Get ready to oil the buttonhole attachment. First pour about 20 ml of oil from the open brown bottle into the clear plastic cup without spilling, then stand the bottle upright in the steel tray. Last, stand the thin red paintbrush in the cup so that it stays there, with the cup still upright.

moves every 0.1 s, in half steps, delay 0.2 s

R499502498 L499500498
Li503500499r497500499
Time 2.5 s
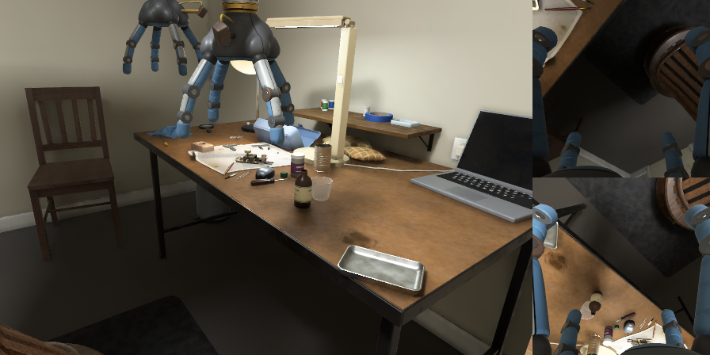C520 R488530406500600500442500582196t500390679i609500679m500609679r391500679e427467322 L429510505500600500558500418195t500610679i610500679m500390679r390500679e327447523

R497500499 L497502499i513500495r487500495
Li523500489r477500489
Li529500483r471500483
Li523500484r477500484
hold
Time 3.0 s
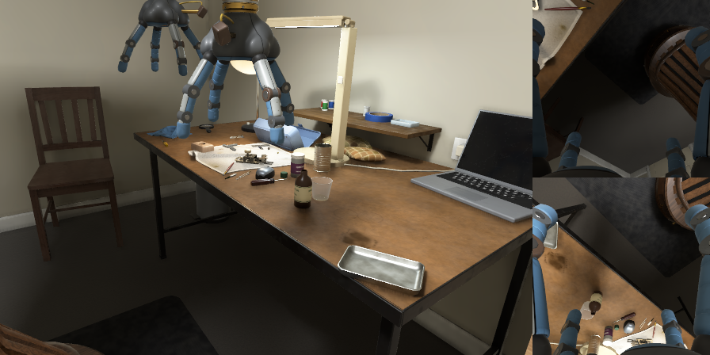C520 R488530406500600500442500582196t500390679i609500679m500609679r391500679e427467322 L429511506500600500558500418195t500610679i631500669m500390679r369500669e327447523

Li507500494r493500494
hold
hold
Re490506510
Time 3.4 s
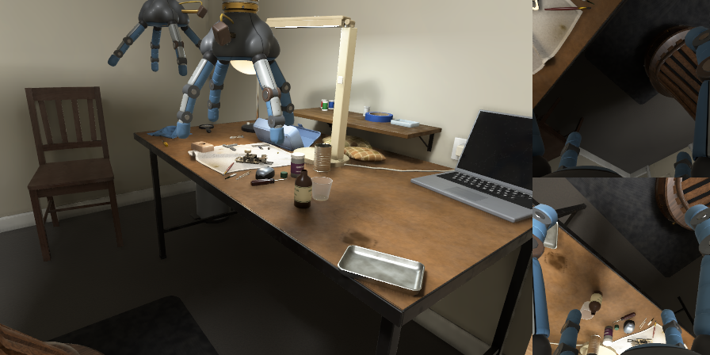C520 R488530406500600500442500582196t500390679i609500679m500609679r391500679e427467322 L429511506500600500558500418195t500610679i646500658m500390679r354500657e327447523

Re474514522
Re465518532
Re463516535
Re464516537
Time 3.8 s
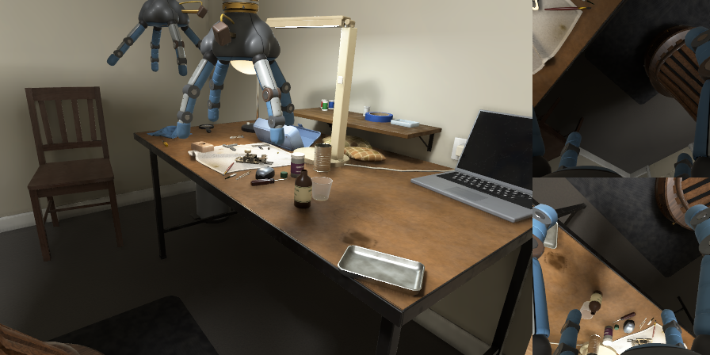C520 R488530406500600500442500582196t500390679i609500679m500609679r391500679e422470326 L429511505500600500558500418195t500610679i646500657m500390679r354500657e327447523

Re466514536
Re467512538
Re468510540
Re471510538
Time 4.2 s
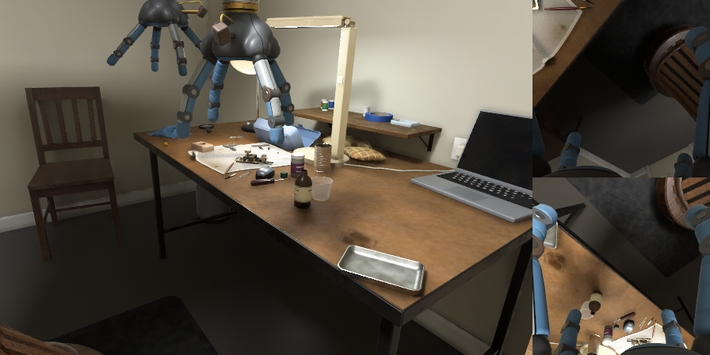C520 R488529406499600500442499582196t500390679i609500679m500609679r391500679e414473334 L429510506500600500558500418195t500610679i646500657m500390679r354500657e327447523

Re472508535
Re475506533
Re479506531
Re481504527
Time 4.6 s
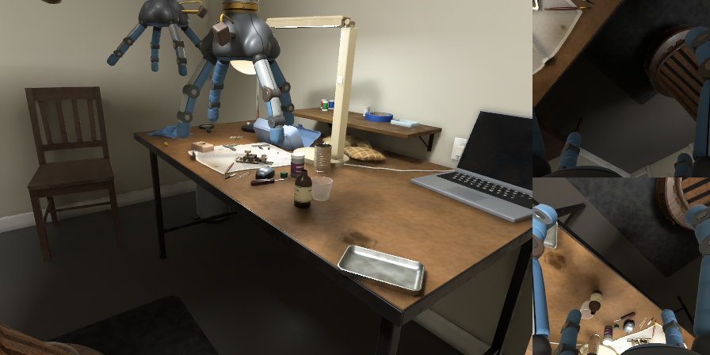C520 R488529406500600500442500582196t500390679i609500679m500609679r391500679e408475341 L429510506500600500558500418195t500610679i646500657m500390679r354500657e327447523

Re485502525
Re485502522
hold
Re491502517
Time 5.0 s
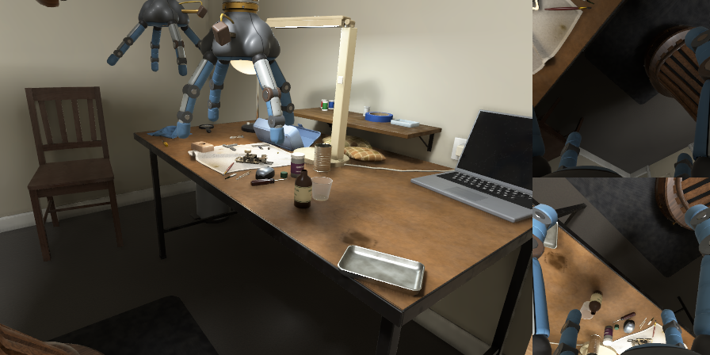C520 R488530406500600500442500582196t500390679i609500679m500609679r391500679e405475346 L429511506500600500558500418195t500610679i646500657m500390679r354500657e327447523

hold
Re493500516
hold
Re494500513
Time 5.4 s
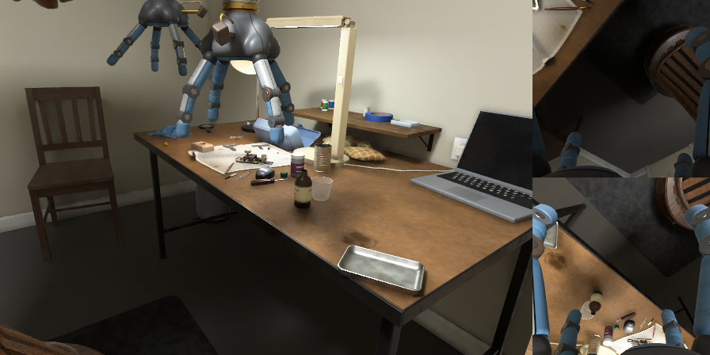C520 R488530406500600500442500582196t500390679i609500679m500609679r391500679e403475348 L429510506500600500558500418195t500610679i646500657m500390679r354500657e327447523

hold
hold
hold
Re495502512
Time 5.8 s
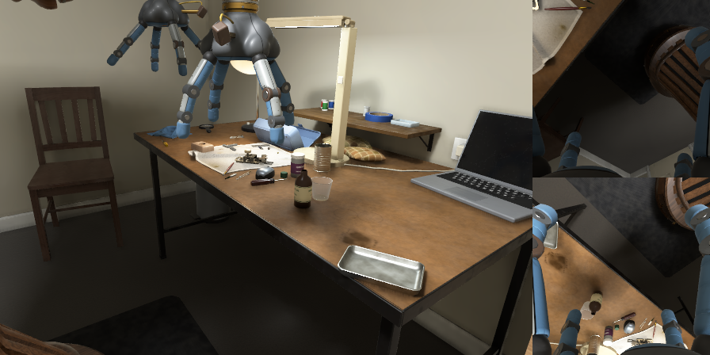C520 R488530406500600500442500582196t500390679i609500679m500609679r391500679e402475349 L429511506500600500558500418195t500610679i646500657m500390679r354500657e327447523

hold
hold
hold
R499502498
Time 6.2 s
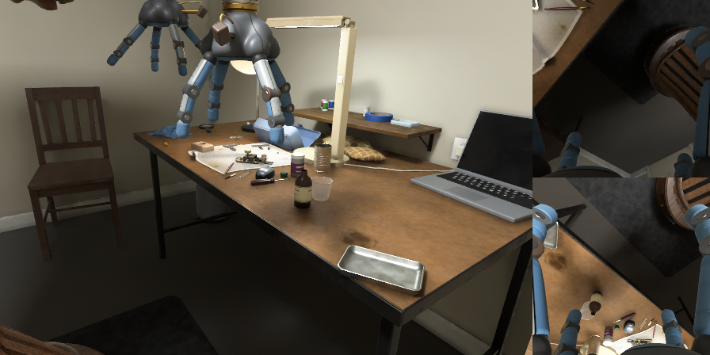C520 R488529406500600500442500582196t500390679i609500679m500609679r391500679e402476350 L429511506500600500558500418195t500610679i646500657m500390679r354500657e327447523

Re496500509
hold
hold
hold
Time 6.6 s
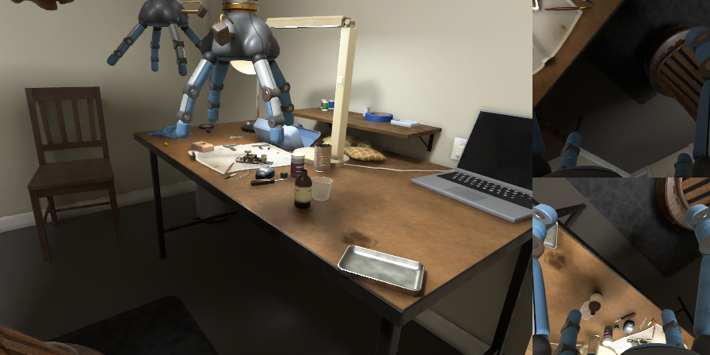C520 R488530406500600500442500582196t500390679i609500679m500609679r391500679e401476351 L429511506500600500558500418195t500610679i646500657m500390679r354500657e327447523

hold
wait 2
Re496500509
hold
hold
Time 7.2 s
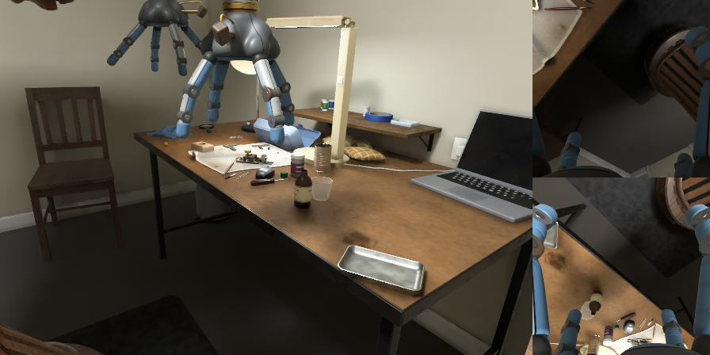C520 R488530406500600500442500582196t500390679i609500679m500609679r391500679e401476351 L429511506500600500558500418195t500610679i646500657m500390679r354500657e327447523

hold
hold
hold
hold
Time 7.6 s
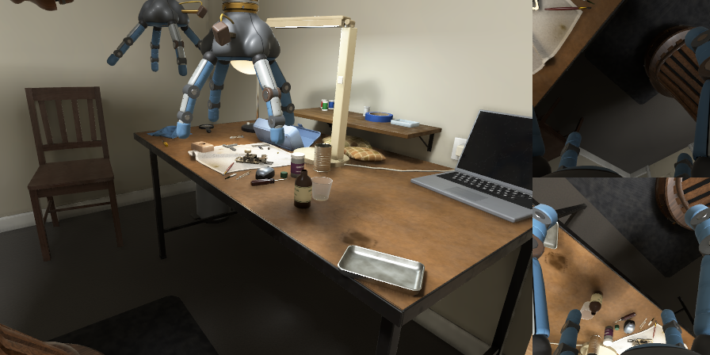C520 R488530406500600500442500582196t500390679i609500679m500609679r391500679e401476352 L429511506500600500558500418195t500610679i646500657m500390679r354500657e327447523

hold
hold
Re496500509
hold
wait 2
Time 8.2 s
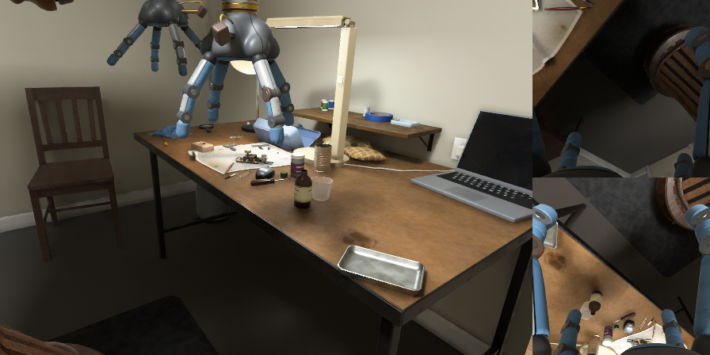C520 R488530406500600500442500582196t500390679i609500679m500609679r391500679e400476352 L429511506500600500558500418195t500610679i646500657m500390679r354500657e327447523

hold
hold
hold
hold
